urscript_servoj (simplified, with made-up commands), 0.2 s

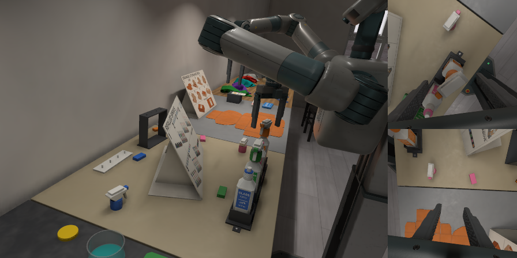R joints 136 49 -126 113 -63 81 148, 524 -300 325, 0 0 -100, 99 -10 0, 51. L joints 108 2 -95 131 -79 75 -101, 313 -58 211, -1 0 -100, -74 -67 0, 110. Torso joints 748. Base. Camera 249 1035 563, 31 -88 -36, -93 -36 9
right: servoj([2.3723, 0.8581, -2.2030, 1.9745, -1.1038, 1.4092, 2.5856])
right: rq_move(154)
left: servoj([1.8776, 0.0403, -1.6558, 2.2917, -1.3798, 1.3177, -1.7603])
left: rq_move(35)
set_torso([0.748])
set_base([0.000, 0.000, 0.0000])

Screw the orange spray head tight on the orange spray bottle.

left: servoj([1.9359, 0.0339, -1.7007, 2.2944, -1.3636, 1.2478, -1.0732])
set_base([0.000, 0.000, -0.0003])
